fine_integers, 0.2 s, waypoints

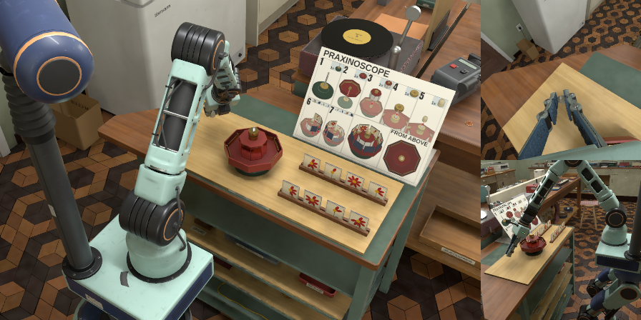R 587 229 906, 37 46 -81, 78 -62 1, 16. Base. Camera -506 -549 1996, 61 38 -70, 53 -85 0
58670,22890,90609,-24803,-12021,-8189,1636,0,0,0

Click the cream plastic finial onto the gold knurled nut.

56220,14122,95645,-25811,-10454,-8450,34,12,-42,-2
